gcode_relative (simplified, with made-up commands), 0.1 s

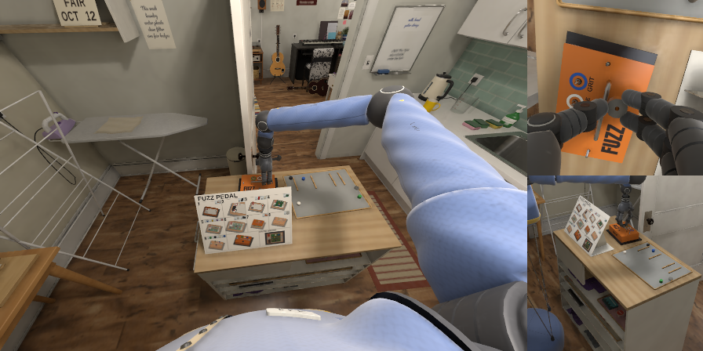R 801 -108 125, 0 0 -100, -100 -6 0, 15, tips 0 -20 176, 15 17 178, -15 17 178. Base. Camera 139 -16 867, 68 -9 -73, -13 -99 0

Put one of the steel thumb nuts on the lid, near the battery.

G91 G1 X7.6 Y22.9 Z3.6 A0.2 B-0.2 C4.5 S0.3
